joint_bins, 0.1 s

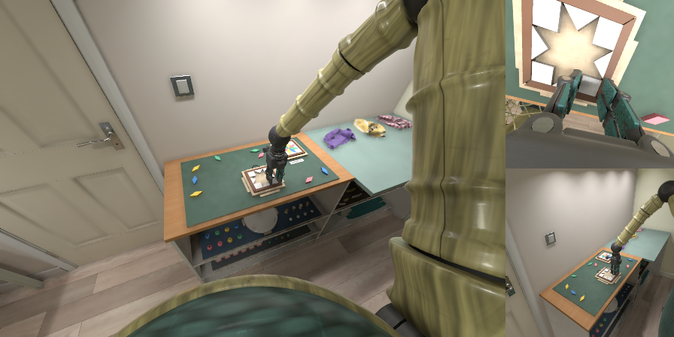R joints 137 14 14 114 -40 -32 24, 676 -195 59, 0 0 -100, 21 -98 0, 39. Torso joints 587. Base. Camera 133 -12 641, 73 -10 -68, -14 -99 0

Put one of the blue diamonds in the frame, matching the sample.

130 131 127 128 128 126 125 89 128 128 128 128
